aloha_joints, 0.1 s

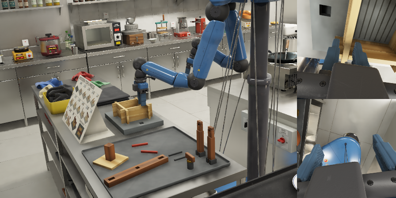R joints 20 -21 140 0 -104 -1, 325 -302 161, 24 -8 -97, -32 -95 0, 94. L joints -1 12 101 0 -112 44, 502 208 128, 2 0 -100, 68 -73 1, 27. Torso joints 794. Base. Camera -118 1855 719, 32 -90 -31, -95 -31 -7
[-0.017, 0.209, 1.762, 0.001, -1.953, 0.764, 0.28, 0.343, -0.363, 2.436, 0.005, -1.813, -0.014, 1.00, 0.794, 0.000, 0.000, 0.000]

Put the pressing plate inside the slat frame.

[0.051, 0.209, 1.802, 0.004, -1.966, 0.640, 0.32, 0.341, -0.364, 2.436, 0.004, -1.813, -0.013, 1.00, 0.794, 0.000, 0.000, 0.000]
